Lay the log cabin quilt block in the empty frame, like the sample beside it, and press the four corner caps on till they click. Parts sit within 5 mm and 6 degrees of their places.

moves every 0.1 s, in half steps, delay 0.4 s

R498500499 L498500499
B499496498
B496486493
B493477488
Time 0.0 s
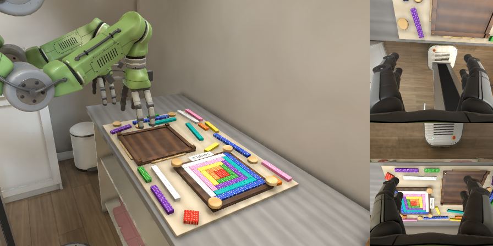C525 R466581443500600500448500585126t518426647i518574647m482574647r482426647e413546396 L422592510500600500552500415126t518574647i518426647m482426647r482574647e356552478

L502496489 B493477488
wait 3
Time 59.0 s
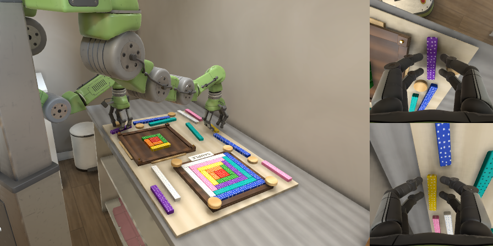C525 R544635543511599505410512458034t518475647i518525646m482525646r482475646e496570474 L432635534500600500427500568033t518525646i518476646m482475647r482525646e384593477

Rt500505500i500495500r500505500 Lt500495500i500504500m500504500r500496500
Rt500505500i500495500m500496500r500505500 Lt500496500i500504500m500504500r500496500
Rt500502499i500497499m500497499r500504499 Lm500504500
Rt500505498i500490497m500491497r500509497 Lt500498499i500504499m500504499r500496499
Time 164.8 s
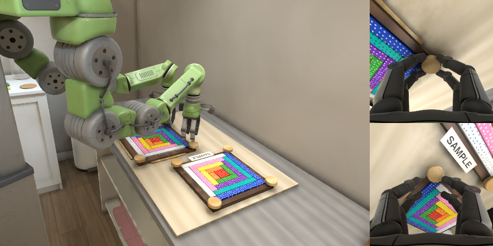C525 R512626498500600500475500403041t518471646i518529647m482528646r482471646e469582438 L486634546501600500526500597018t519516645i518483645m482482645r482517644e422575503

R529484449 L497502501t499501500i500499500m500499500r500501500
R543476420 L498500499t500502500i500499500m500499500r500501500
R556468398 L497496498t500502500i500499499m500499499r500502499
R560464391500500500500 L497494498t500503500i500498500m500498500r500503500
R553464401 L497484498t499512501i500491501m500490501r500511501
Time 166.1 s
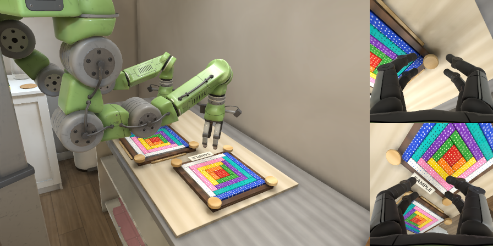C525 R531614467500600500475500403059t518462646i518537647m482537646r482462646e471575423 L482624548501600500526500597059t518537646i518462646m482462647r482537646e420573503

L402474536
L441480521
L472486510
L492492502
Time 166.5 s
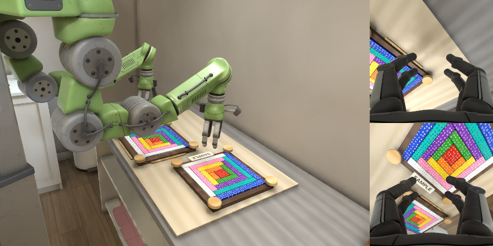C525 R530613467500600500475500403059t518462646i518537647m482537646r482462646e471574423 L457617558501600500526500597059t518537646i518462646m482462647r482537646e406574504

Re502502501 Le502486501
hold
hold
R498500499
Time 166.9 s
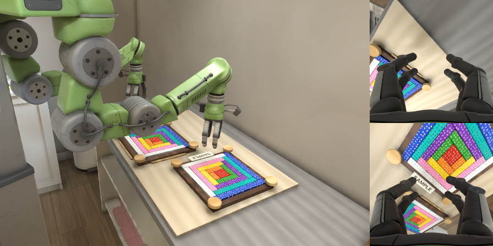C525 R530613467500600500474500403059t518462646i518537647m482537646r482462646e471574424 L447614562500600500526500597059t518537646i518462646m482462647r482537646e399573504

hold
hold
hold
hold
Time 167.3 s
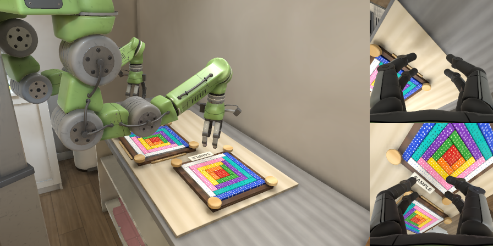C525 R530613467500600500474500403059t518462646i518537647m482537646r482462646e471574424 L447614562500600500526500597059t518537646i518462646m482462647r482537646e399571504

hold
hold
hold
hold
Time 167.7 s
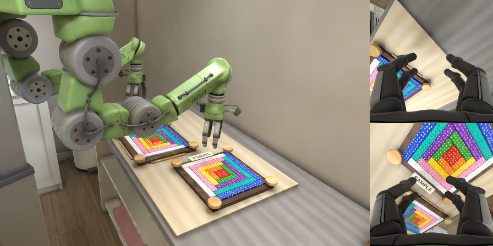C525 R530614467500600500475500403059t518462646i518537647m482537646r482462646e471574424 L447614562500600500526500597059t518537646i518462646m482462647r482537646e399571504

hold
hold
hold
hold
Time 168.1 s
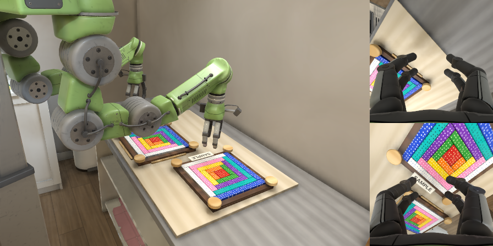C525 R530614467500600500475500403059t518462646i518537647m482537646r482462646e471574424 L447614562500600500526500597059t518537646i518462646m482462647r482537646e399571504

done
